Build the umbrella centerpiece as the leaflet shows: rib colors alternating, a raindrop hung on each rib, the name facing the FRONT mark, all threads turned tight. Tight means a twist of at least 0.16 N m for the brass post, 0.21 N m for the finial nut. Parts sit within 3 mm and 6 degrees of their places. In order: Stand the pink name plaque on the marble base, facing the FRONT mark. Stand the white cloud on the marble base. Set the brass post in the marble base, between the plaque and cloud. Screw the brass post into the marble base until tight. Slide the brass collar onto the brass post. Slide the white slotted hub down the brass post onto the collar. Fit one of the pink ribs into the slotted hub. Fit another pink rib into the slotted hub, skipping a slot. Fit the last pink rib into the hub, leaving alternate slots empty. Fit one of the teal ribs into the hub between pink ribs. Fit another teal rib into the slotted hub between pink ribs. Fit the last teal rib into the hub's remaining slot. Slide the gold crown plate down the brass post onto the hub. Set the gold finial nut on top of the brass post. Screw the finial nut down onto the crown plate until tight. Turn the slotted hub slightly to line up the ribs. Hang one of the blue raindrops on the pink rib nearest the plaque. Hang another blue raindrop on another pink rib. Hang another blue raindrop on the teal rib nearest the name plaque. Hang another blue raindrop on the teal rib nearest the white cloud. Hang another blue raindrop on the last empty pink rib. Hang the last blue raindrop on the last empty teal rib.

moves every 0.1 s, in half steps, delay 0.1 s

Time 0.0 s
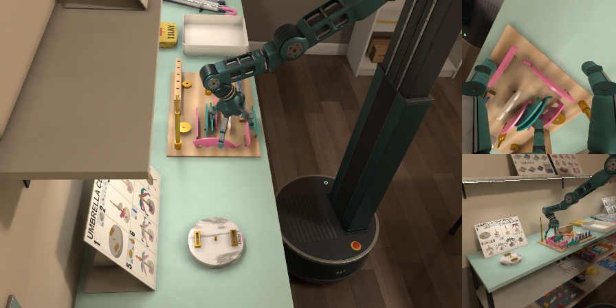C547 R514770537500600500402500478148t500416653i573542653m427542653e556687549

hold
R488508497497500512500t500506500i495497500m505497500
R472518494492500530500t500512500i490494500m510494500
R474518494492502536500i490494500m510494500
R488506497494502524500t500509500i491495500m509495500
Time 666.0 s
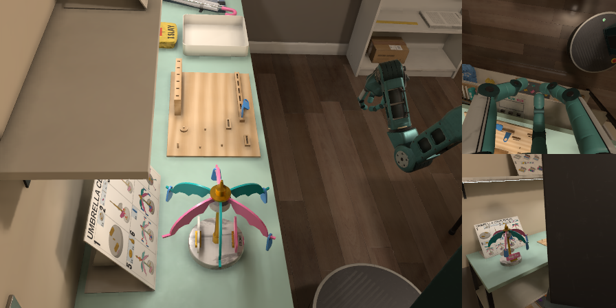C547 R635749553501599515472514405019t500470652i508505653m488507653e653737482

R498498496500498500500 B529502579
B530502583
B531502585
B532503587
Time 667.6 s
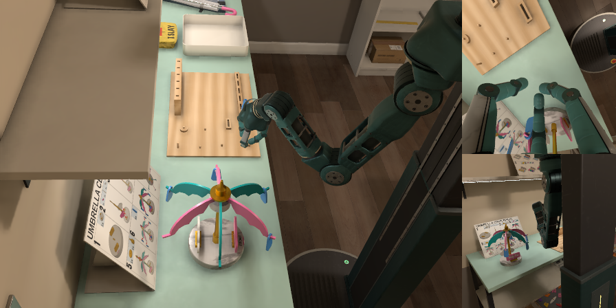C547 R527749500490599511553514416019t500470652i508505653m488507653e592737467

R502500502 B506501518
R502500502500502500500
hold
hold
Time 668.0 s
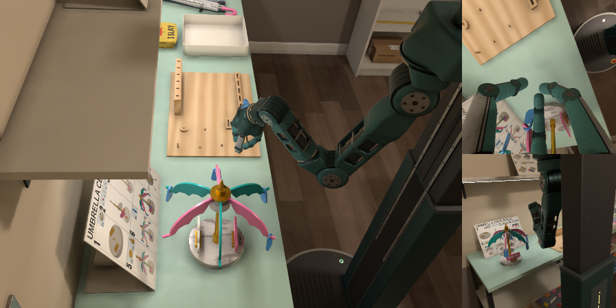C547 R524749496490599510556514418019t500470652i508505653m488507653e588737464

hold
hold
R498500500
hold
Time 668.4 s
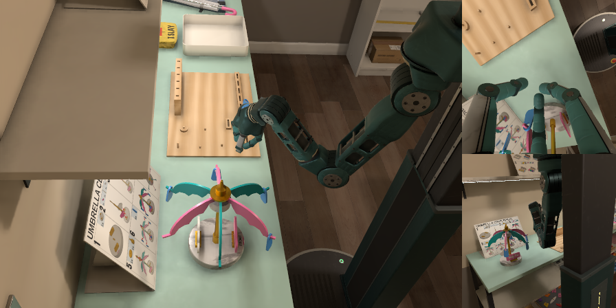C547 R524748496490599510556514418019t500470652i508505653m488507653e588737464

hold
hold
R498486500501500506500 B500500500
R494468501503500512500
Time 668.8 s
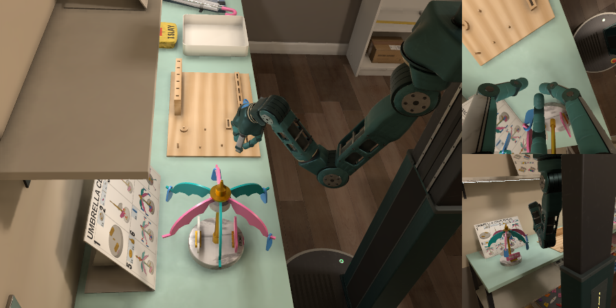C547 R524748496489599510556514418019t500470652i508505653m488507653e588737464

R488438501506500524500
R480412500507498533500
R472392497510496539500
R465384489510494541500
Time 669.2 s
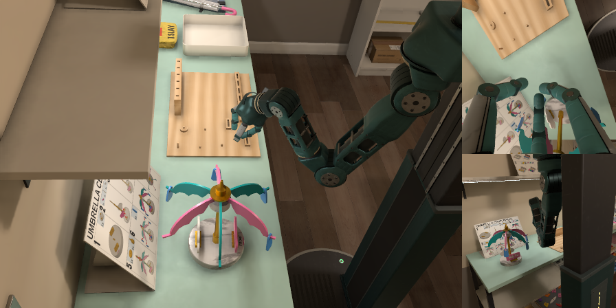C547 R520734496471595514553528420019t500470652i508505653m488507653e587737465

R458384476508492539500
R451390464505488536500
R443400449505484532500
R442412433505480528500
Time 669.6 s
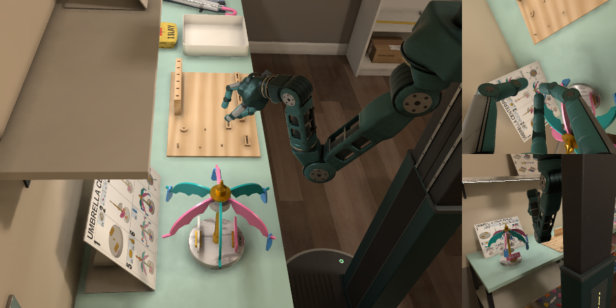C547 R511710491446583516548546425019t500470652i508505653m488507653e577732464

R442428417502478522500
R443442403501474516500
R446458392501472510500
R453472386501472506500
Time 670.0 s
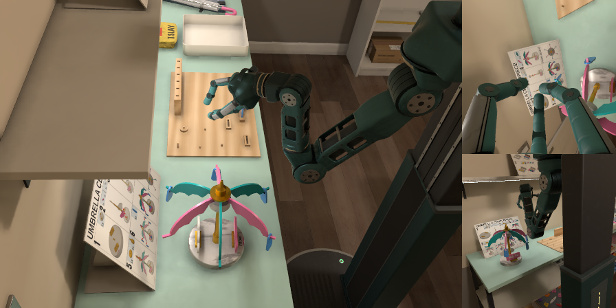C547 R498696473433574508553554434019t500470652i508505653m488507653e567726458

R463484379498472504500
R471492376498470502500
R478500373500470500500
R486506373502470498500
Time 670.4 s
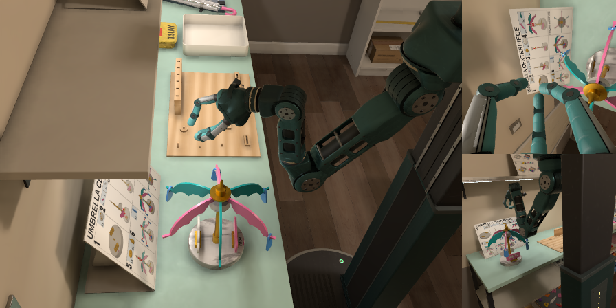C547 R491693448432573494564555446019t500470652i508505653m488507653e563723448

R496512372502472496500
R502518373501472494500
R511528375501472492500
R519538380503472492500
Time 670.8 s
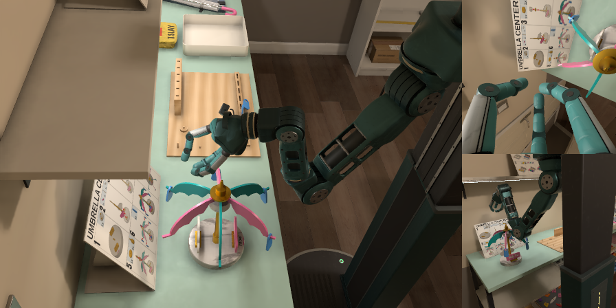C547 R490696421437575482575553461019t500470652i508505653m488507653e565722437

R528550387505474489500
R533562395507474485500
R537574404510476483500
R541588418512478479500
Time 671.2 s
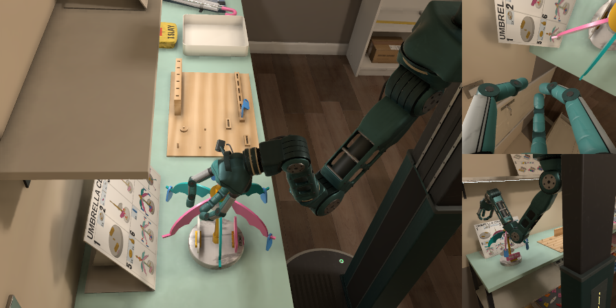C547 R496707398448581475585548478019t500470652i508505653m488507653e571723429

R542600434514482477500
R541608448518486474500
R539616464522488472500
R532618479522490472500
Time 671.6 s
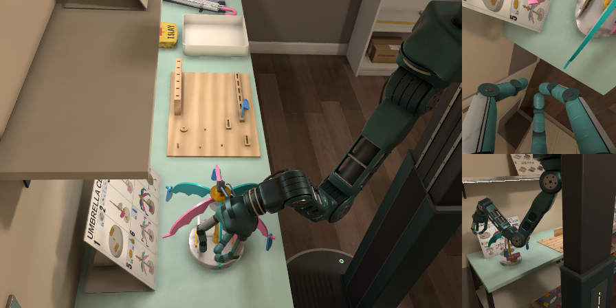C547 R505728385465592480594534493019t500470652i508505653m488507653e578726426

R524612496524494472500
R515596511522498476500
R506564522517500484500
R502538524509502491500
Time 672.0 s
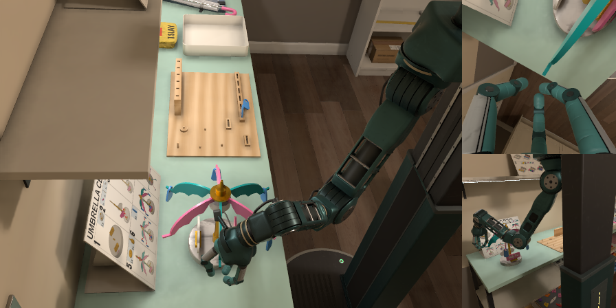C547 R510750385483598494599517501019t500470652i508505653m488507653e581728427

R499514516
hold
hold
hold
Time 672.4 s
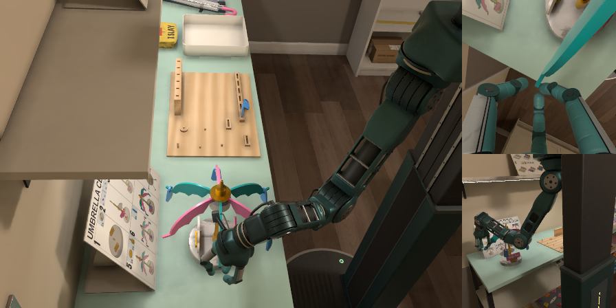C547 R510753388486599497599514500019t500470652i508505653m488507653e581729428

hold
R500498500
Re496510496
Re491520493
Re489526489
Re487524489
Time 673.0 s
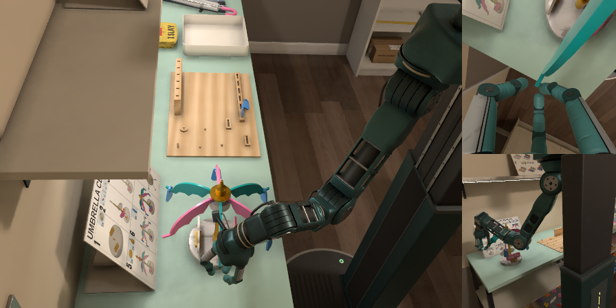C547 R510753388485599497599515500019t500470652i508505653m488507653e580731427

Re487524489
R500500500e487524489
R500500500e489520491
R500500500e493512495
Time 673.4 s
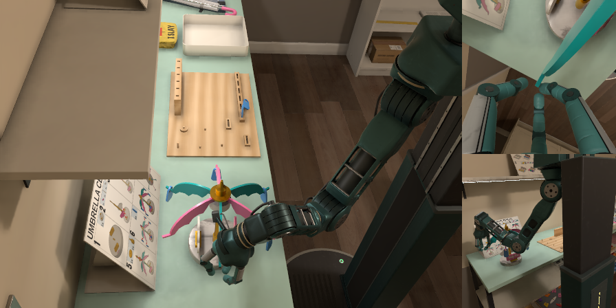C547 R510753388485599497599515500019t500470652i508505653m488507653e578736425

Re498506498
hold
hold
hold
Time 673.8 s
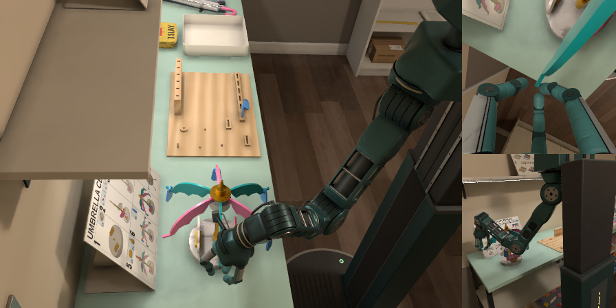C547 R510753388485599497599515500019t500470652i508505653m488507653e577737424

R502486498496498504500t500504500i514508500m490506500
R503466494489498511500t500501500i517510500m487508500
R504432496480498520500i516509500
R500402502473500529500t500498500
R488384519469504533500
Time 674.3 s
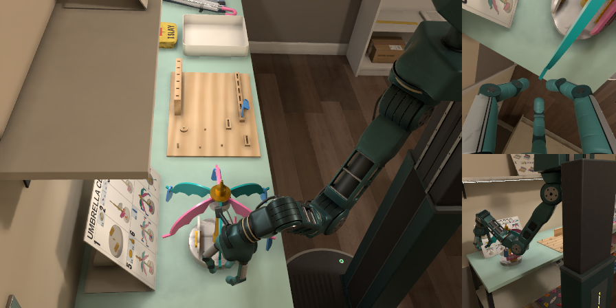C547 R510746387478597490598522500036t500472653i522512653m477513653e578738425

R473382539471510535500
R459392562475516532500
R449408581480522528500
R443426596486526523500
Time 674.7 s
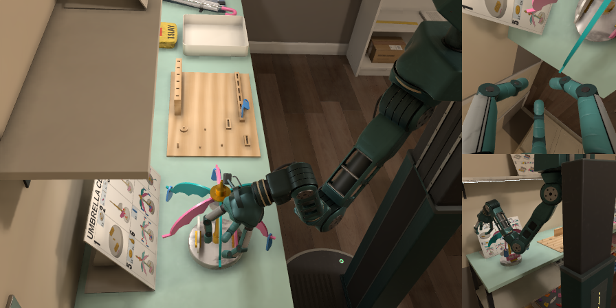C547 R505722393455585473589543488042t500471653i525515653m475515653e575737427

R441440606492528521500
R446458615495528516500
R451470621497528512500
R455482627497530510500
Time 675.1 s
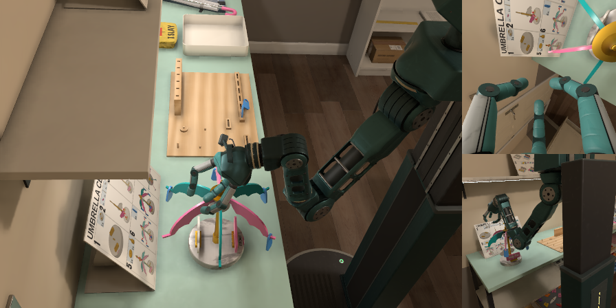C547 R493709415439576477578554468042t500471653i525515653m475515653e567735434

R462490630499530508500
R468498631500530504500
R474504633500530502500
R480506634500530502500
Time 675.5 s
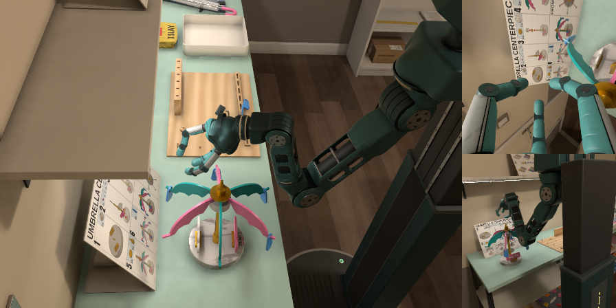C547 R485707441431572489567557453042t500471653i525515653m475515653e563735445

R488508636502528502500
R494508635502528502500
R500508635500528502500
R506508634500530502500
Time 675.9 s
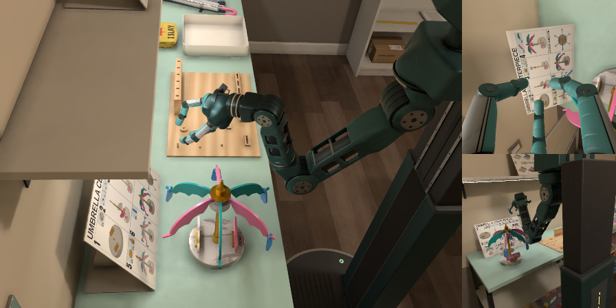C547 R482708470430571504556558441042t500471653i525515653m475515653e563736457

R512508633502530500500
R518508633502528500500
R524508632500528500500
R532510632500528500500
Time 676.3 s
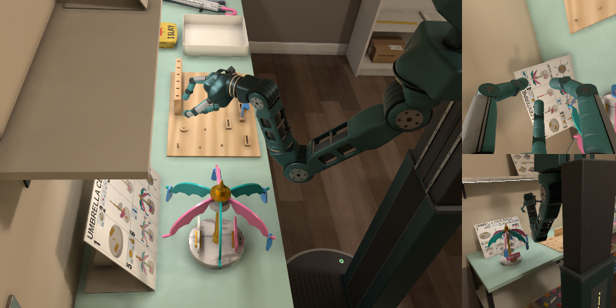C547 R484710497432571518543558431042t500471653i525515653m475515653e564736468

R538512629500528500500
R544518627500526498500
R550524624500526496500
R555530619499526494500
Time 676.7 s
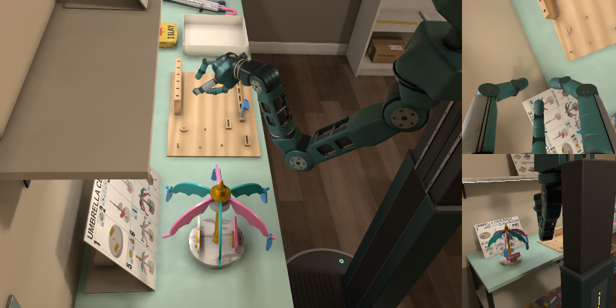C547 R492712525437571529529557423042t500471653i525515653m475515653e567736479

R561538615497526494500
R564546609495526492500
R568554602493526491500
R569564596491524487500
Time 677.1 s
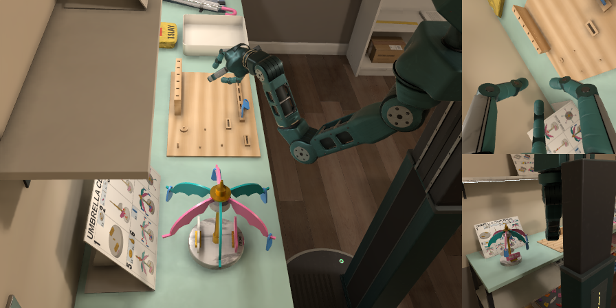C547 R504720549446575538517554418042t500471653i525515653m475515653e573737488

R568574588489522485500
R566584580484520483500
R563594571480518482500
R554606559476516478500
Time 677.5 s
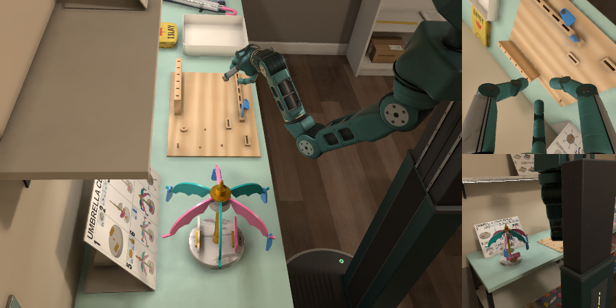C547 R518735567460583539509546411042t500471653i525515653m475515653e579737494

R544614546474514474500
R531616533469510473500
R520610522467506471500
R509582511472502476500
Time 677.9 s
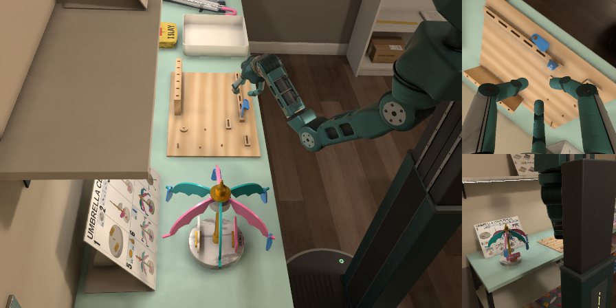C547 R528758577478595524506526404042t500471653i525515653m475515653e581735500

R503552506480500482500
R500524500489500491500
hold
R500500498
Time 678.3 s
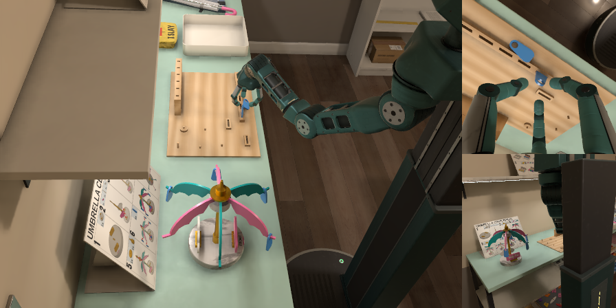C547 R530771579492599509508510401042t500471653i525515653m475515653e577728506

hold
R500502500
R500516500
R498530498
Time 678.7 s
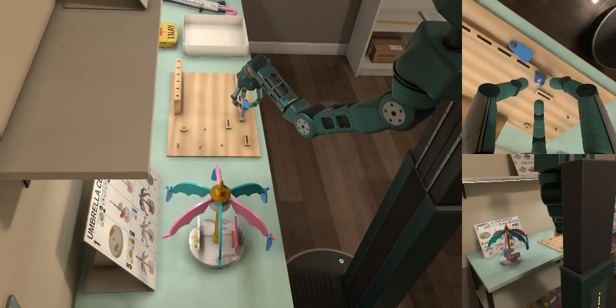C547 R530771578491599509508510401042t500471653i525515653m475515653e577728505

R498540498
R496540500
R498538500
R498534500
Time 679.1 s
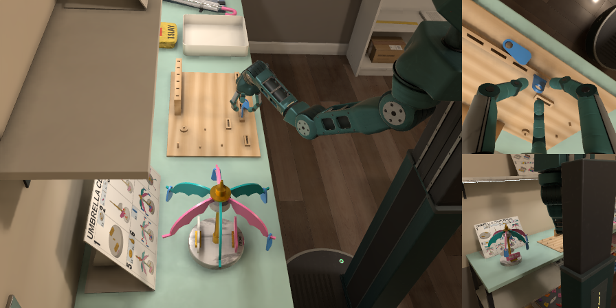C547 R529778578492599509508510401042t500471653i525515653m475515653e577729505

R498530498
R498524498
hold
R500504500
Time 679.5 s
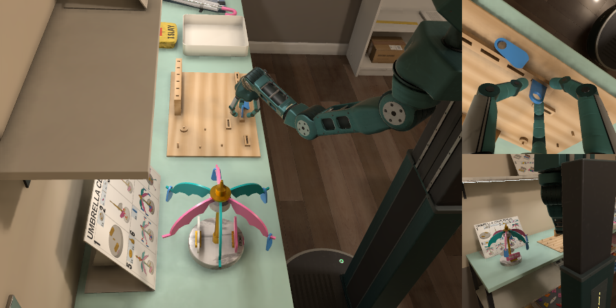C547 R529785578492599509508510401042t500471653i525515653m475515653e577729505

hold
hold
Ri497499501m503499501
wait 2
Ri497498500m503498500
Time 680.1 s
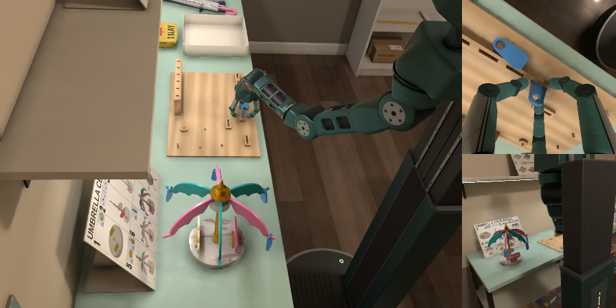C547 R529785578491599509508510401040t500471653i524514653m476514653e577729505

Ri496498500m504498500
hold
Ri496498499m504498499
Ri496497499m504497499
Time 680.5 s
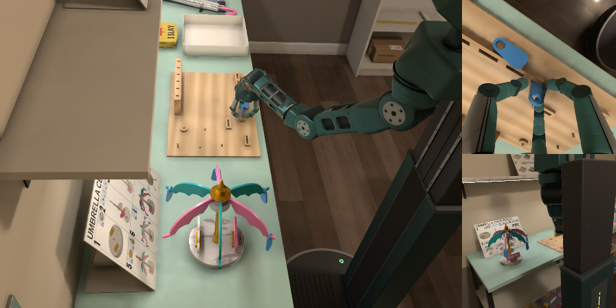C547 R529785578491599509508510401034t500471653i520512654m480512654e577729505

Ri495497499m504497499
Rm504498499
Ri496498499m504498499
Ri495497499m504498499
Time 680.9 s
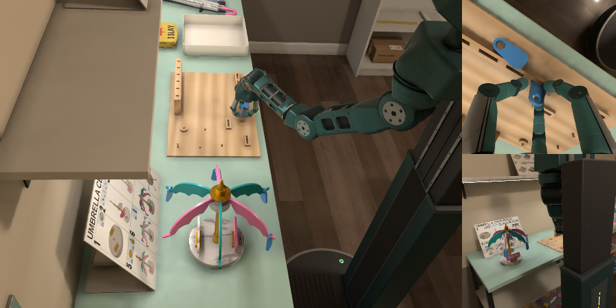C547 R529785578491599509508510401026t500471652i515509653m484509652e577729505

Ri497499500m503499500
Ri495497498m504498499
Ri495497498m504498499
Rm505497498
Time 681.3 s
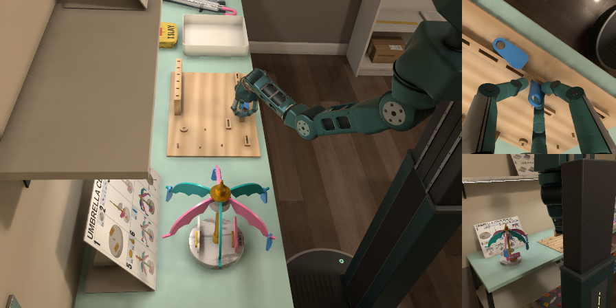C547 R529785578491599509508510401020t500471652i511506651m488507652e577729505

Ri495497498m505497498
Ri495497497
Rm505497498
hold
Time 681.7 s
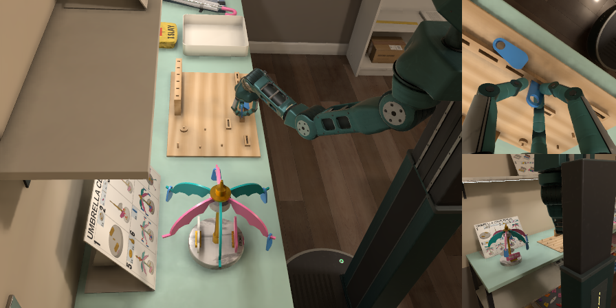C547 R529785578491599509508510401017t500471652i509505651m490506651e577729505

Ri496498498
hold
hold
R500490500
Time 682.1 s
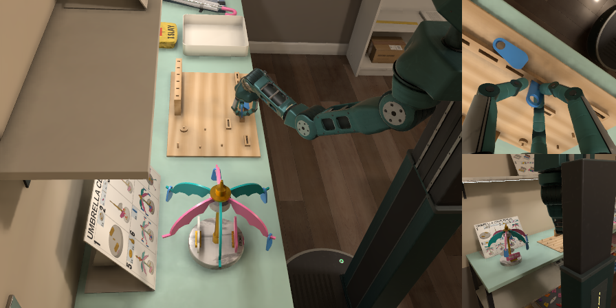C547 R529785578491599509508510401017t500471652i509505651m491505651e577729505

R500478500
R500460500
R500452500
R500454500
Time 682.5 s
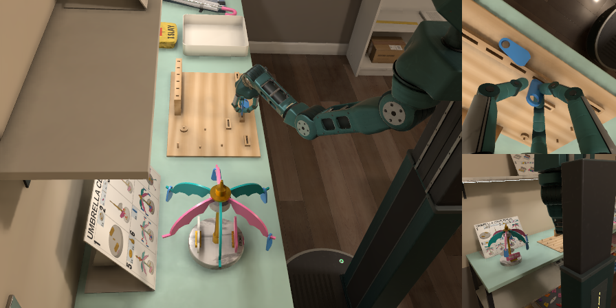C547 R529780578491599509508510401017t500471652i509505651m491505651e577729505

R502468500
R500482500
R500494500
hold
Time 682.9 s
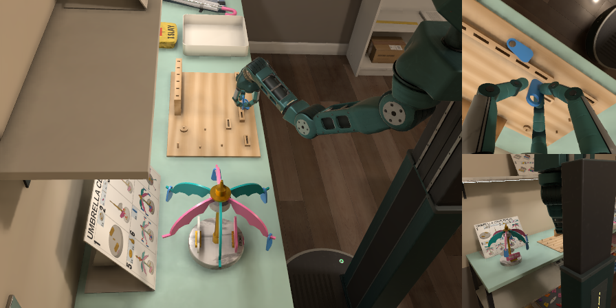C547 R529774578491599509508510401017t500471652i509505651m491505651e577728505

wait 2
R500484500
R496464498
R487430493
R476406484500498500500
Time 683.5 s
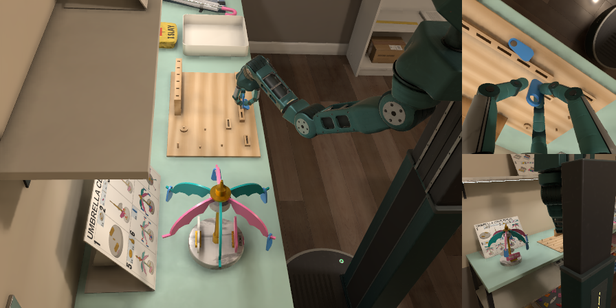C547 R529771578491599509508510401017t500471652i509505651m491505651e576728506

R457392470500496500500
R440394457500494500500
R426404442500492500500
R420416433500492500500
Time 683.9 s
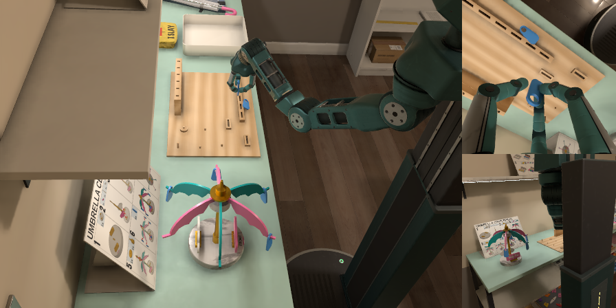C547 R521751573491599510510511401017t500471652i509505651m491505651e570722506

R414428421500492500500
R412440416498492500500
R413452408498492502500
R415456403500490502500
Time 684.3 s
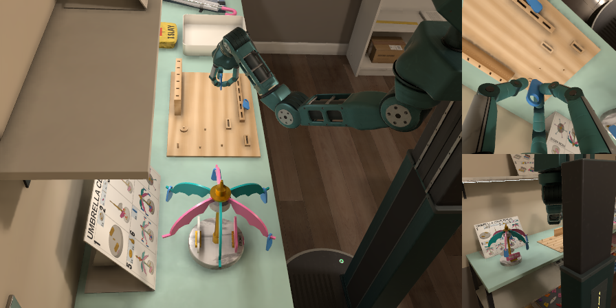C547 R504735558490599509516511402017t500471652i509505651m491505651e558714501

R418462397500490502500
R422468393500490502500
R427474388500490502500
R431476386498490502500
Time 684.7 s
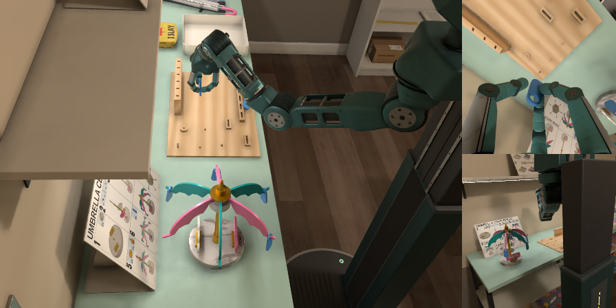C547 R487727537488599509522511403017t500471652i509505651m491505651e548708491

R437480381498490502500
R441482379500490502500
R448486374500490502500
R452486374498490502500
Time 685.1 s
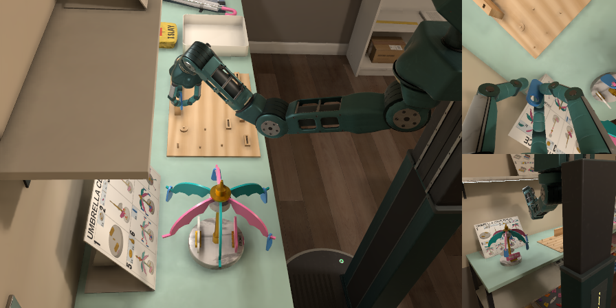C547 R473723513486599507529511405017t500471652i509505651m491505651e540704478

R458488371498490502500
R464490371500492500500
R472494368500492502500
R476496366498490502500
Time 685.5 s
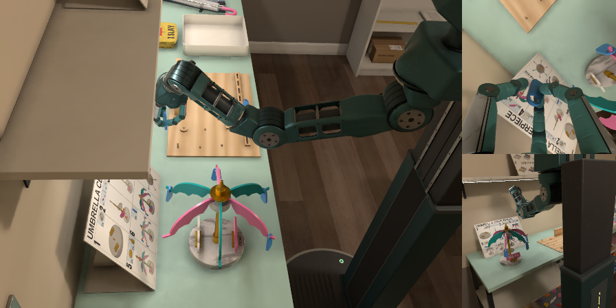C547 R464721486485599506535511407017t500471652i509505651m491505651e536699463

R482500365498490502500
R488502365498490502500
R496510366498490502500
R500514365498490502500
